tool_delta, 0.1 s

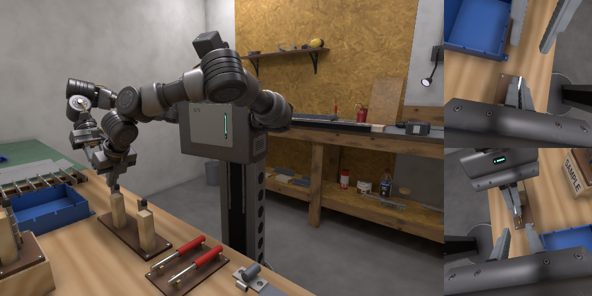R -395 238 778, 43 80 -42, -70 0 -72, 30. L -350 285 735, -38 85 36, 69 0 72, 2. Base. Camera 406, -1 25 97, 100 3 0

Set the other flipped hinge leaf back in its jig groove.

R500500505 L498500501500500500498 B500500500
